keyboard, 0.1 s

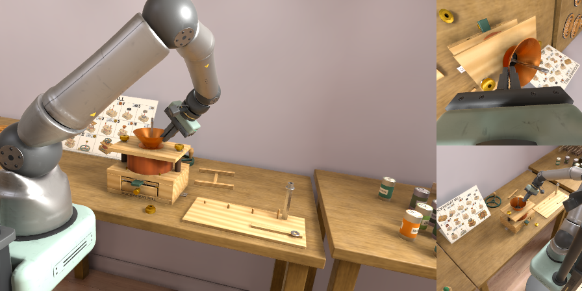R -145 295 987, -57 77 30, -69 -64 34, 4. Base. Camera 499, 3 30 95, 99 -10 0

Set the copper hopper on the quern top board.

> x4
